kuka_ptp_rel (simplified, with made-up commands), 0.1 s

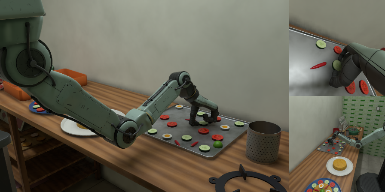R joints 15 39 75 -17 -80 26, 774 -235 1, 1 -1 -100, 72 -69 1, 28, tips 22 24 129, 22 89 130, 8 53 90, -13 48 80. Torso joints 523. Base. Camera -354 -586 547, 82 47 -33, 49 -87 -4

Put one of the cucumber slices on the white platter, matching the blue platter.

PTP_REL {A1 0.11, A2 0.36, A3 -0.10, A4 0.35, A5 -0.66, A6 -0.15}
GRIP(21.8)
SET_thumb({thumb_x 0.0, thumb_y 1.0, thumb_z 0.0})
SET_index({index_x 0.0, index_y -1.1, index_z 0.0})
